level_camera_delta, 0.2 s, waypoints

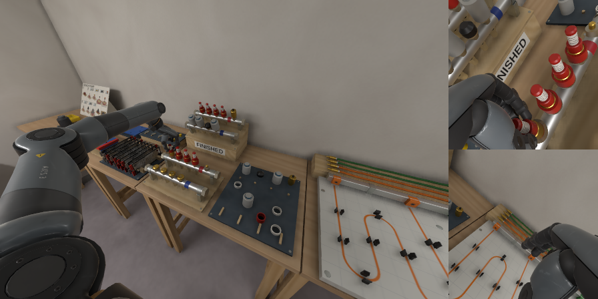R 470 174 101, 0 100 -1, 38 1 93, 96, tips 17 -13 122, 29 106 123, 6 107 125, -18 107 121. L -277 448 634, -16 98 -12, -78 -20 -59, 17, tips 17 -30 123, 25 -64 124, 6 -62 124, -13 -42 56. Base. Head 22 36. Camera 577, 0 58 81, 100 0 0

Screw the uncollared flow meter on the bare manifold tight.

R501500500500500500500 L502500501500533500485t502482494i499508498m500508496r500500500 B500500500
